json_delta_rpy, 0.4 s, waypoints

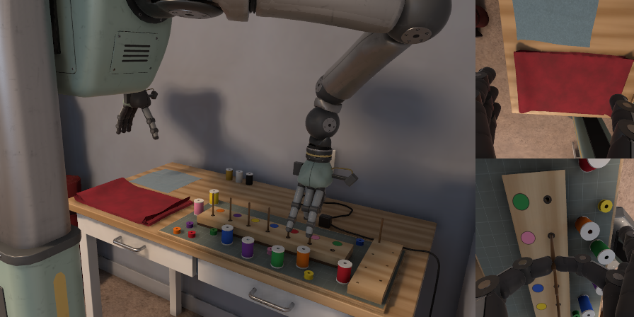R 399 -343 107, -6 0 -100, -100 -2 6, 0, tips 0 -10 128, 23 78 145, 0 7 130, -23 84 143. L 480 318 213, 0 0 -100, 0 -100 0, 126, tips 0 76 145, 23 -74 147, 0 -74 147, -23 -74 147. Base. Camera -423 -632 501, 82 50 -28, 53 -85 3

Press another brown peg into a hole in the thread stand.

{"right": {"position": {"x": 0.1, "y": 1.9, "z": -5.8}, "thumb": {"thumb_x": 0.0, "thumb_y": 17.7, "thumb_z": -13.1}, "index": {"index_x": 0.0, "index_y": 0.1, "index_z": -0.1}, "middle": {"middle_x": 0.0, "middle_y": -27.9, "middle_z": -24.4}, "ring": {"ring_x": 0.0, "ring_y": 4.3, "ring_z": -3.0}}, "base": {"forward": 0.1, "left": 0.0, "turn_left": 0.0}}
